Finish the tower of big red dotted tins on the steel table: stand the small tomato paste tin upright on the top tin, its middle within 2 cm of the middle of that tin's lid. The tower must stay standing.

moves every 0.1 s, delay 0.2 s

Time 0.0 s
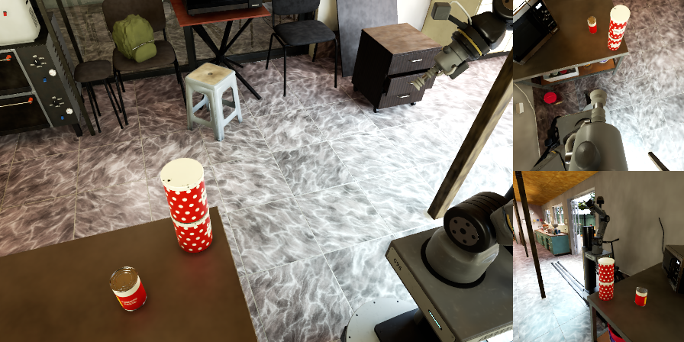C544 R576588403434574492476488596040e651593343

hold
B504500497
B514500490
B528500480
B541500471
B551501465
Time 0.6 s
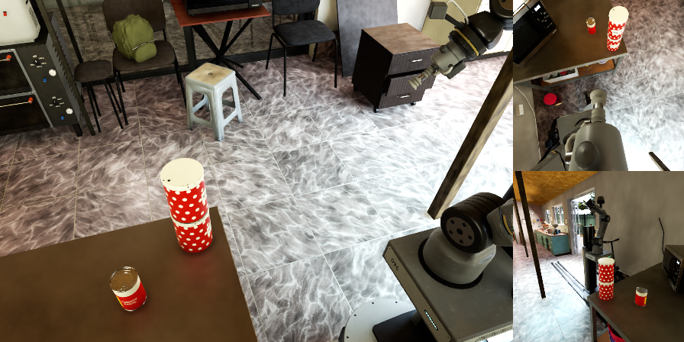C544 R574588404433574493478489597040e648593342

B557503460
B559505458
B558507459
B554508462
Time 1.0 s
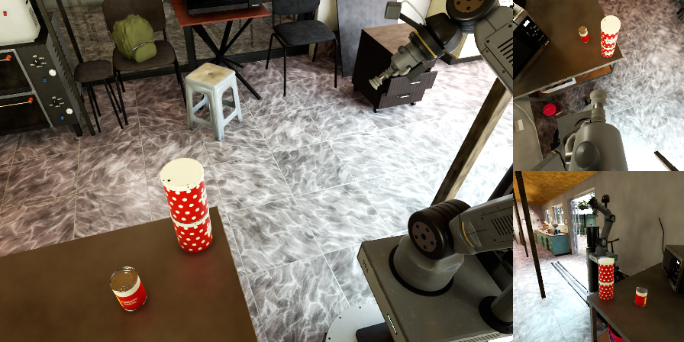C544 R553588404433574501489489599040e623593336

B546508467
B535507474
B522505483
B509503493
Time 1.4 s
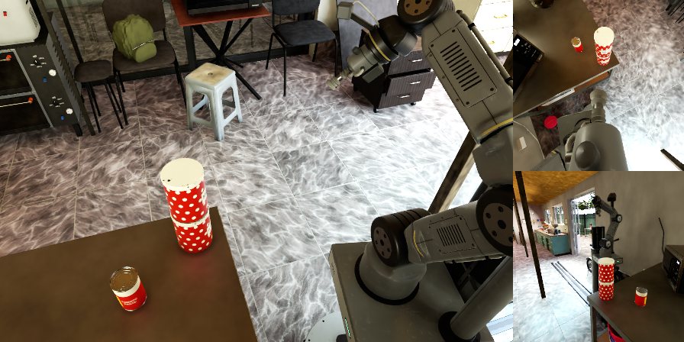C544 R534588404434574508500489599040e595593328

hold
hold
hold
hold
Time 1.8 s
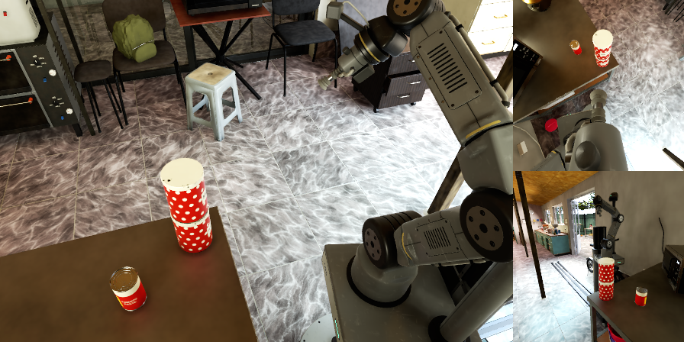C544 R532588404434574510502488599040e588593327

hold
hold
R495503499501500499500
R489508497503499497500
R480514494506498494500
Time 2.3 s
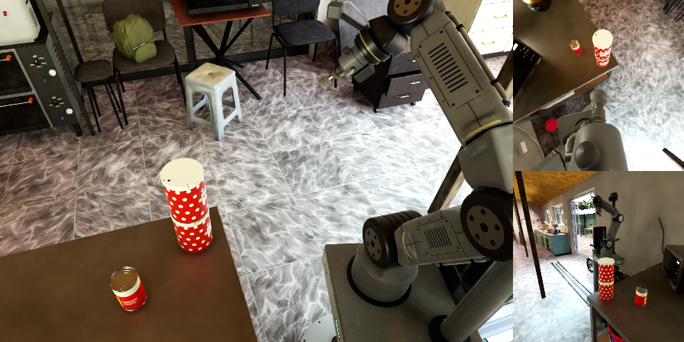C544 R532588404434574510502489599040e588593327

R472520492508497492500
R464525490508496489500
R459529490508495487500
R458530490507494489500e489498502
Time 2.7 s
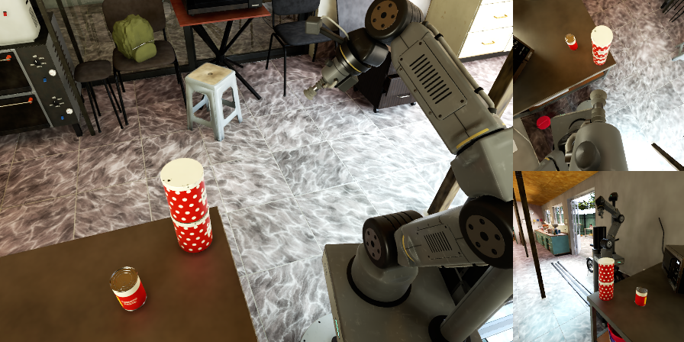C544 R523594402440579514498480598040e587594325

R458531488505493492500e488496505
R458531488502492495500
R459531489501491498500
R459531489501491500500
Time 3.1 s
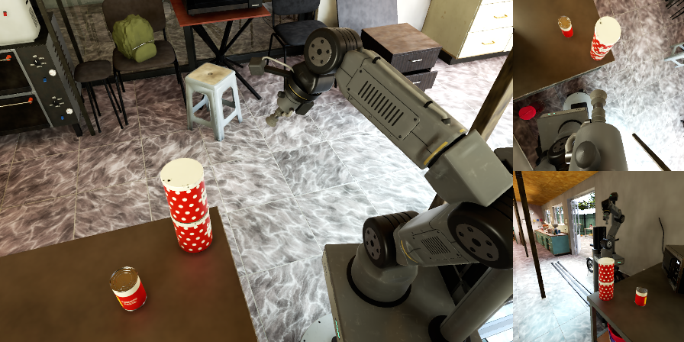C544 R505607397452586518485472595040e583593326

R459531489501491501500
R459531490501491501500
R459532490501491500500e484491524
R459533489502492500500
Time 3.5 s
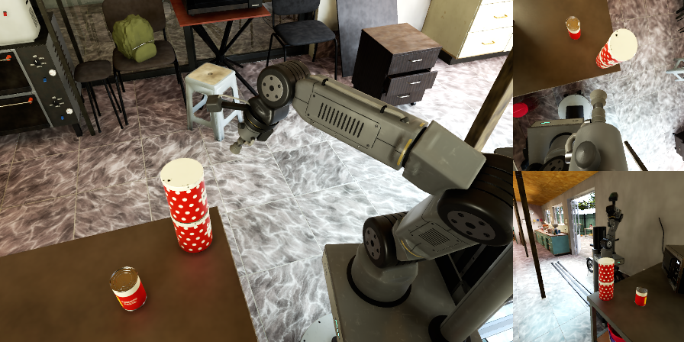C544 R486621392452587513471471591040e579589334

R460532490502492500500
R467527492502493500500
R473522494501494501500
R475519493501495501500e482499519
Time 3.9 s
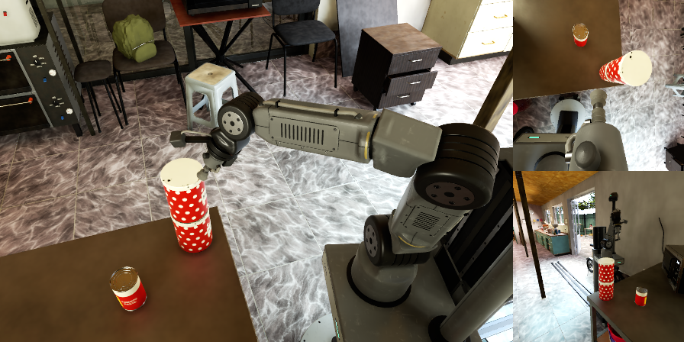C544 R468636387452587509459469586040e571585346

R473521493502494501500e471506495
R468527491502493500500
R465532491502493500500
R464534491503492500500
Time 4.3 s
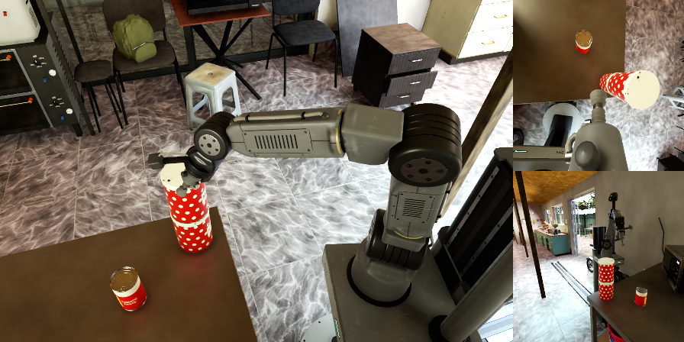C544 R456645384451587507452466581040e562585353

R463536490503491500500
R463538490503492499500e456527487
R463538491503492497500e454536481
R464538489503491494500e453545479
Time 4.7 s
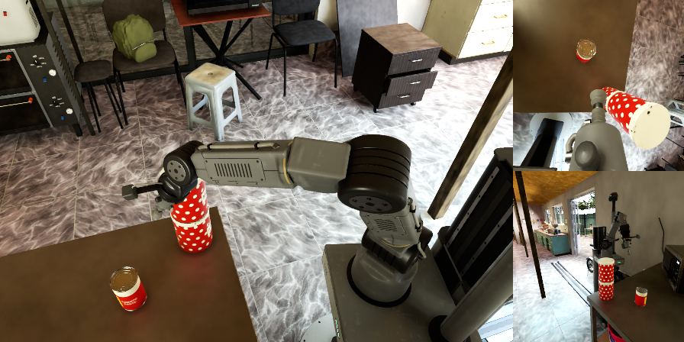C544 R440660380451587504442464573040e542593346

R466540490503491490500e453550485
R468541492502491488500e455553495
R471543492502492487500e458556502
R474545493502492487500e463554511
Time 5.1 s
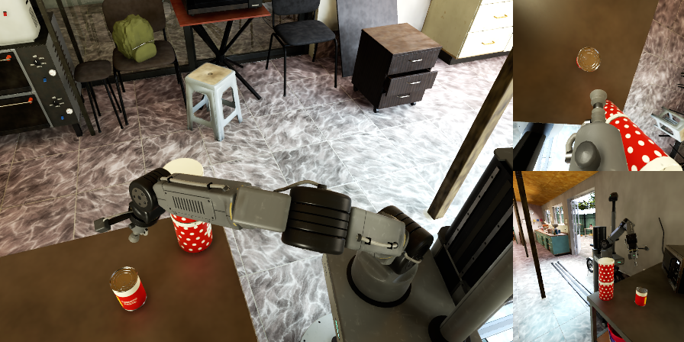C544 R424678376460591503430467563040e521612338

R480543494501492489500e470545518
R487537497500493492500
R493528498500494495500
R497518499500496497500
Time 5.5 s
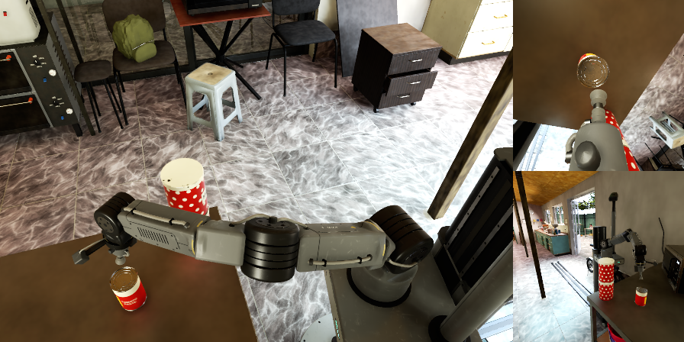C544 R413698373478598501417481553040e505636342

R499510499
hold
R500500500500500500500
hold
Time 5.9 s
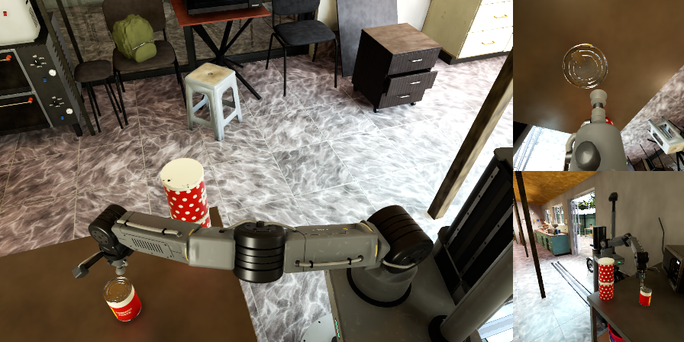C544 R411707372484599500413486548040e501643346

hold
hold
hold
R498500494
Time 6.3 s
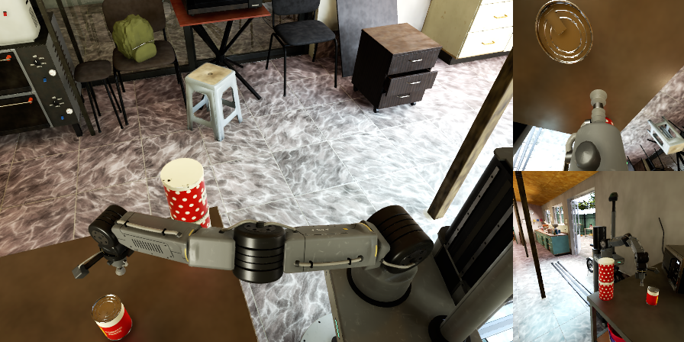C544 R411707372484599500413486548040e501643346

R496501486
R493502474499500500500
R491502465499500501500
R490502463499500501500
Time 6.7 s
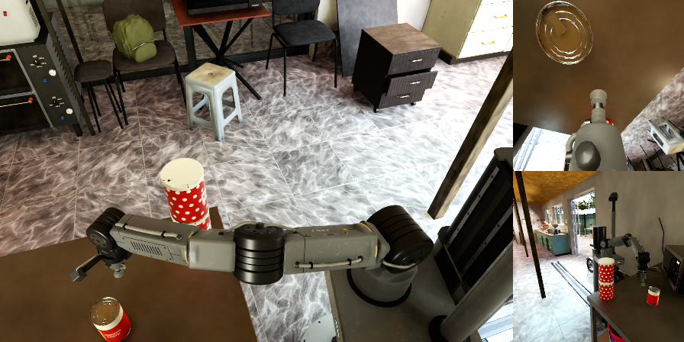C544 R410707369484599500413486548040e501644346

R491503466
R494504476
R497503486
R498501494
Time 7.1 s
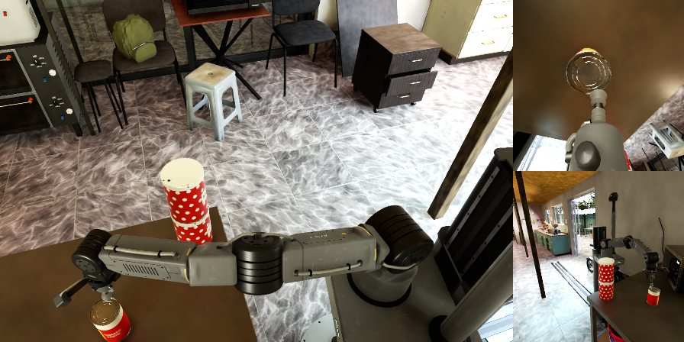C544 R406708354483599499413486548040e500649343

hold
hold
hold
R500504500499500500460
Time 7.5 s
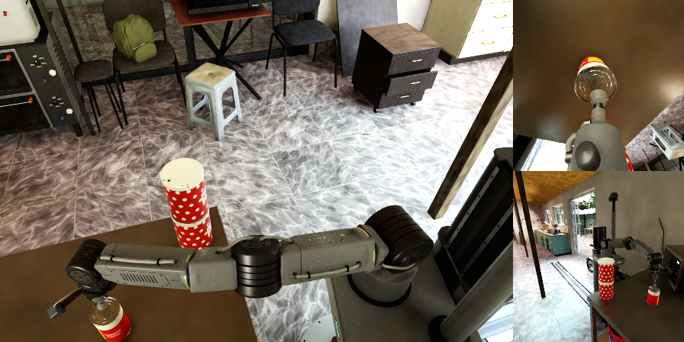C544 R405709350483599499414486548040e500651344

R500508499
R500510499
R500511499500499501500
R500510500
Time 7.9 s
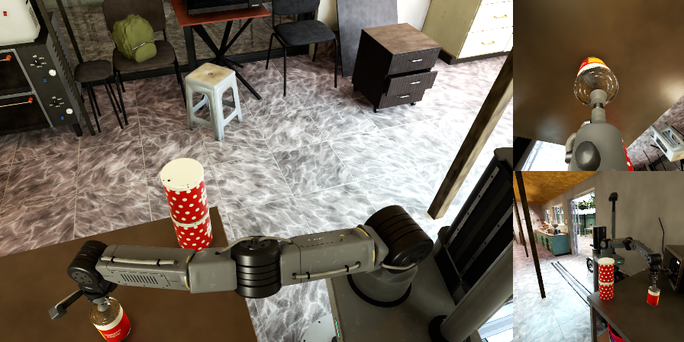C544 R405711350483599498414486548040e500652344

R500508500
R499506500
R500505500
R500504500
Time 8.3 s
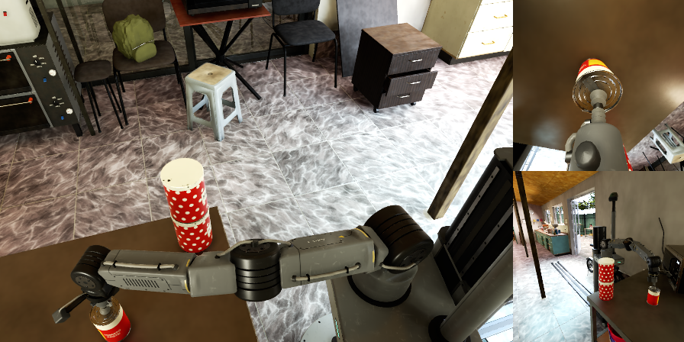C544 R405715350482598498413485548000e500654343

hold
hold
hold
R500497500
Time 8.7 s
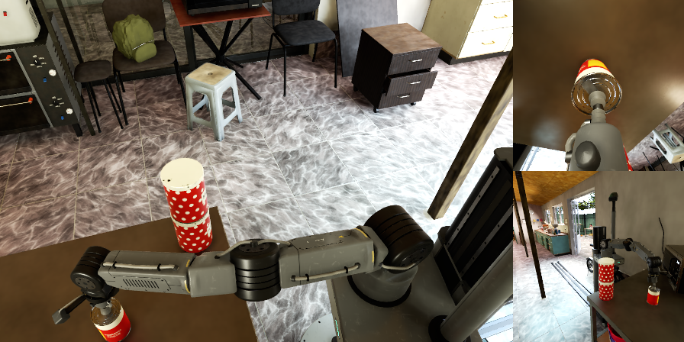C544 R405716349483598498413486547000e500655343

R500490500
R500478501
R503467503
R507457506499501500500
R510451509500502500500
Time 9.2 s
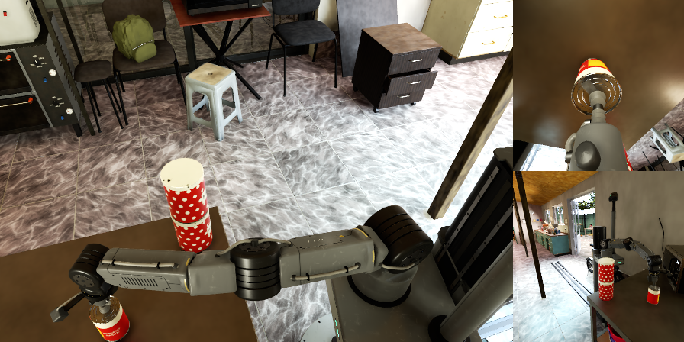C544 R405712350483598498413486548000e500652343

R515451513500503500500
R519454517500504500500e515464493
R521456519500505500500e516464496
R522456520500505499500
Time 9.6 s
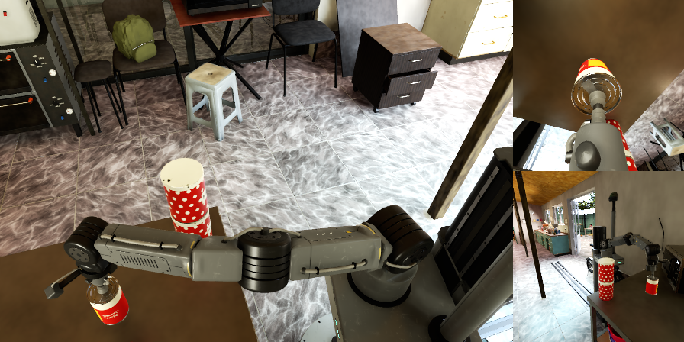C544 R408694353483598498414486549000e504639340

R521456519500504499500
R521455520500504500500
R522456520500505500500
R522456520500505500500
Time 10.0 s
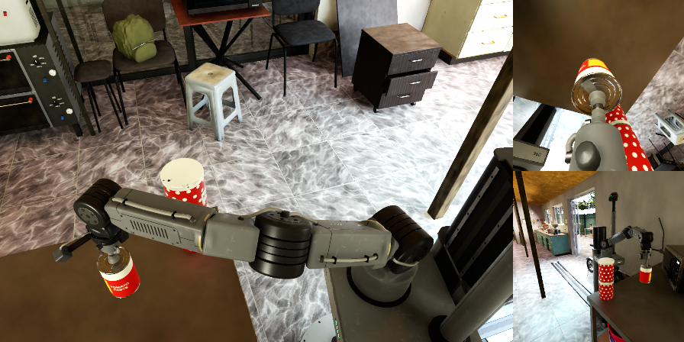C544 R419673362484599499418487556000e511625339

R521456519500504500500
R521456520501504499500
R521457519501504499500
R520459518500504500500e513481511
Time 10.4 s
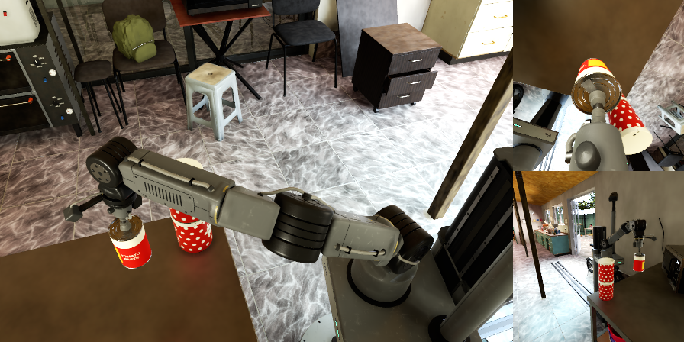C544 R428654371484599500422487562000e518615341

R517464516500503500500
R513471513500502500500
R508481508
R506488505
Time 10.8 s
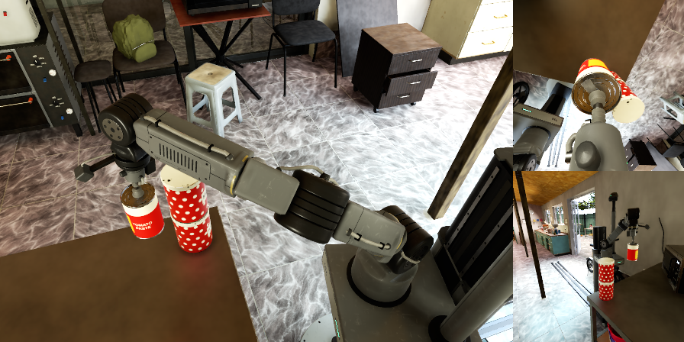C544 R437636379485599501426488566000e523607345

R503494502
hold
hold
B500500496
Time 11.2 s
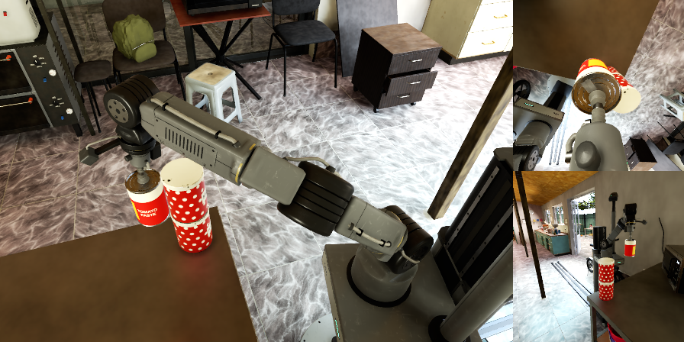C544 R440631382485599501426488566000e524606347

B499500482
B500500465
B500499450
B500500442
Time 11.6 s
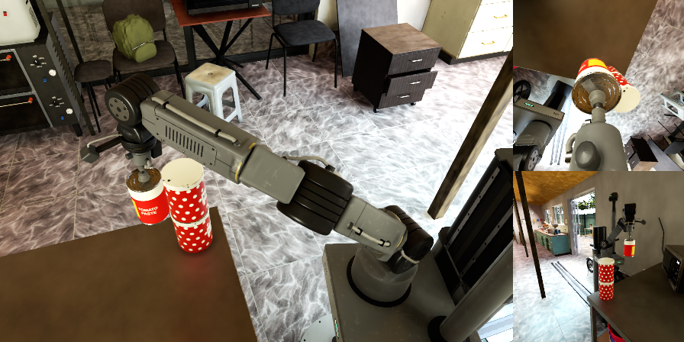C544 R440631385485599502428488568000e524606348

B500501440
B500500446
B500499458
B500500475
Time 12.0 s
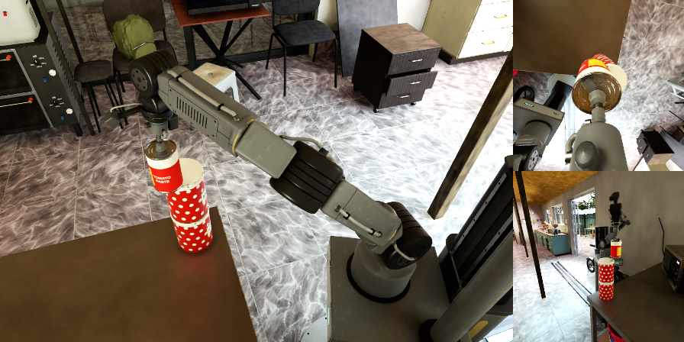C544 R444631407486599504438488578000e521606360

hold
hold
hold
hold
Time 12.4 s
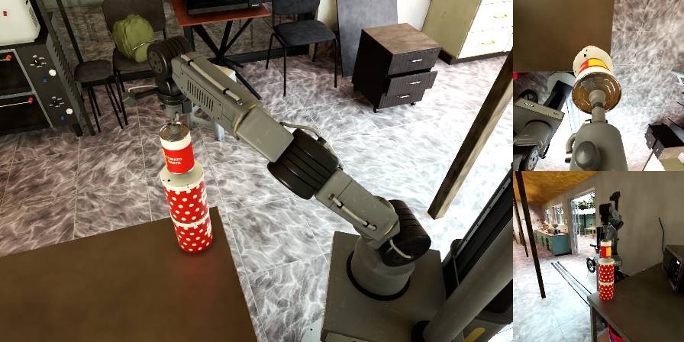C544 R449631423486599505447488584000e521606367

hold
R500499500
R501502500
R501504500
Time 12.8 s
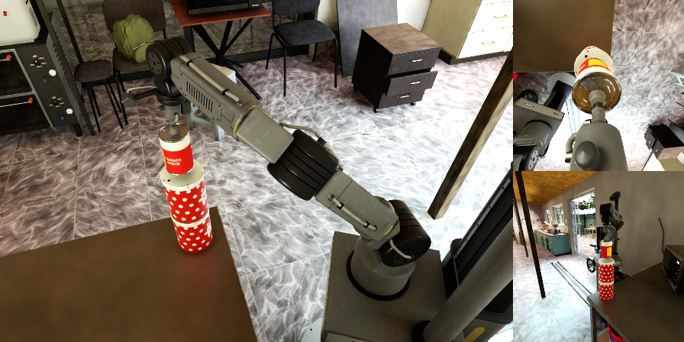C544 R449631423486599505447488584000e521606366

R500504500
R500504501
R501504500
R501503500
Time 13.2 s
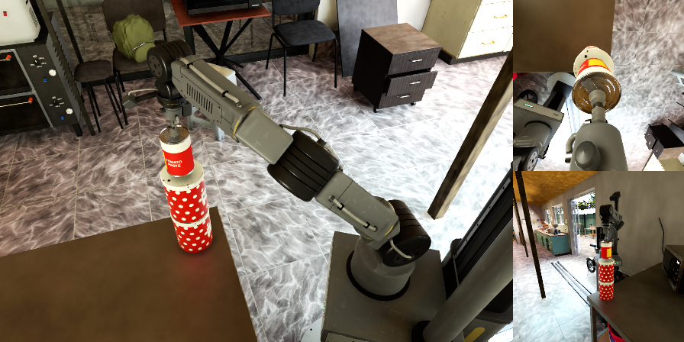C544 R449633423486599505447488584000e521606366

R501503500
R500504501501499500500
R500504501
R501504500
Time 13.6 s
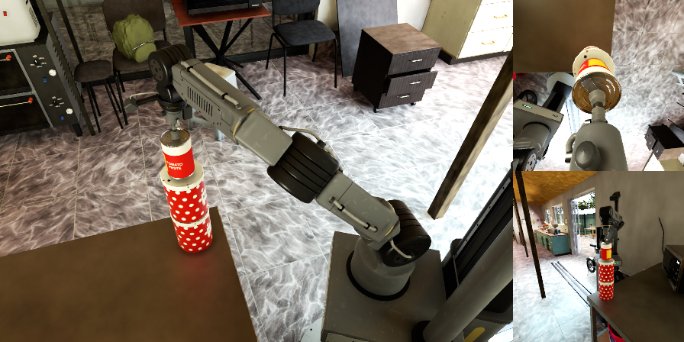C544 R449635423486599505447488584000e521606365

R501504500
R500498500
hold
hold
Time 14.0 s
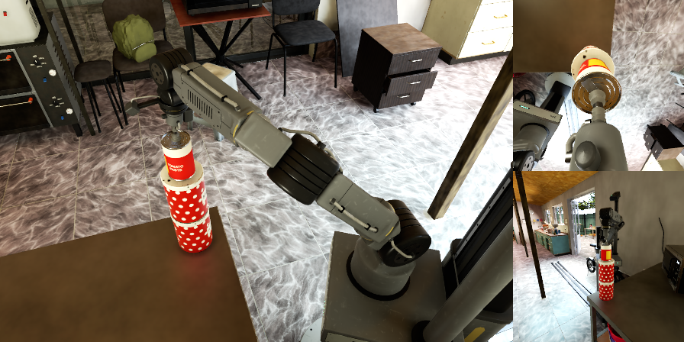C544 R449637424486599506446487583000e521606364

hold
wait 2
R501499499500500500530
R500501500
R500501500
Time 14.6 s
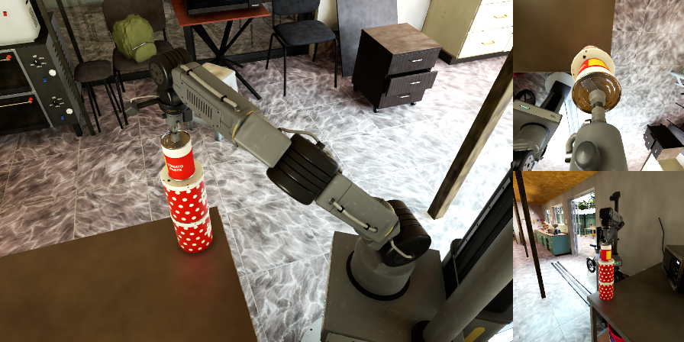C544 R449637424486599506446488583000e520606364

R500500500
R500496500
R500491500
R501483500501500502500
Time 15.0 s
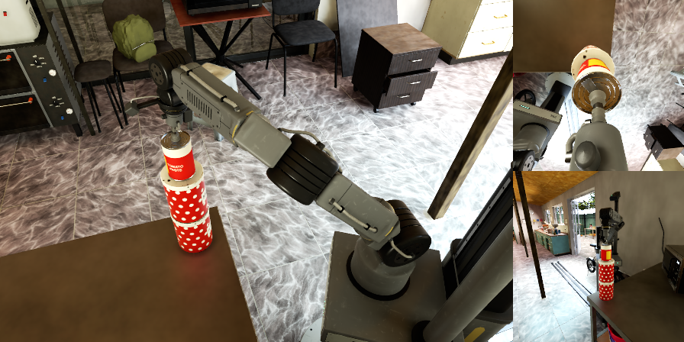C544 R449637424486599506446488583040e520606364

R503475499502500506500
R512470495504500510500
R520470491505500514500
R524475489505500514500
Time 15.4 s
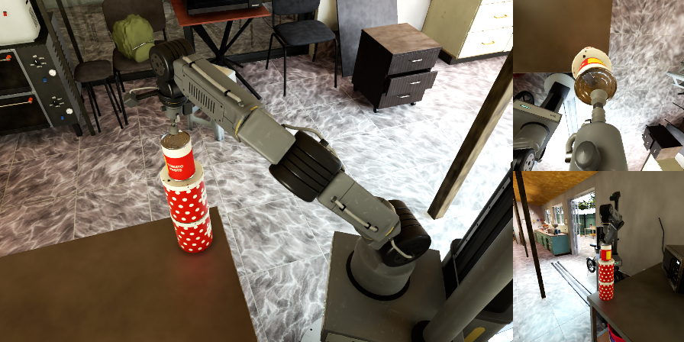C544 R450630423482598507447484583040e522604364

R523481491505500511500
R516488494503500507500
R510494496502500505500
R504498499
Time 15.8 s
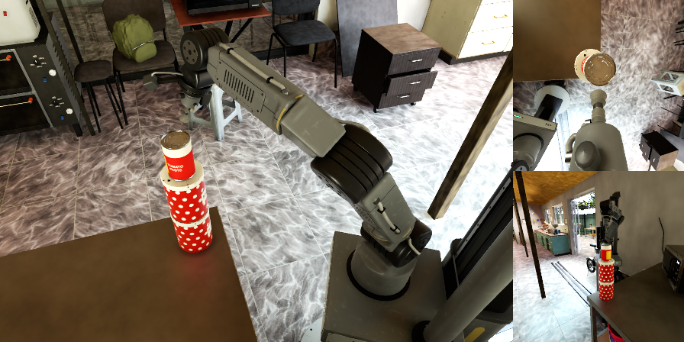C544 R459619419463592515451468581040e540594354

R501499500
hold
hold
hold
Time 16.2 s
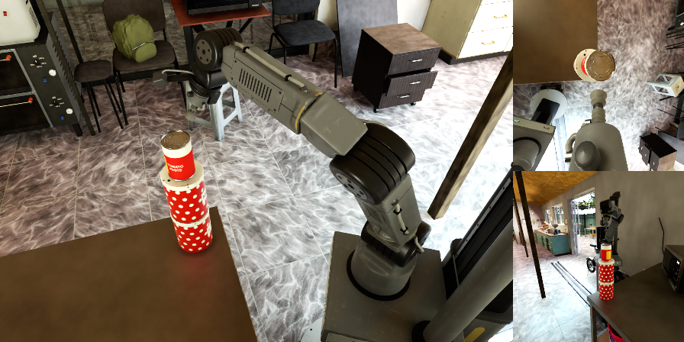C544 R462617418459590516453464581040e545592352

hold
hold
hold
hold
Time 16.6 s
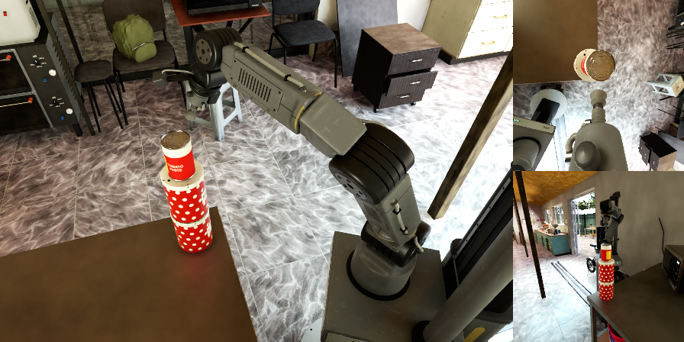C544 R462617419459590516453464581040e545592352

hold
hold
hold
hold
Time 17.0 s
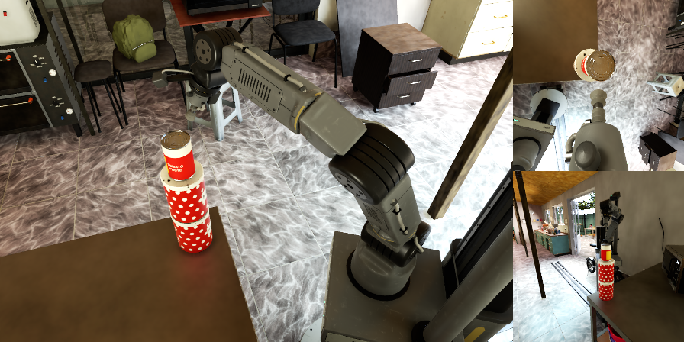C544 R462617418459590516453464581040e545592352

done
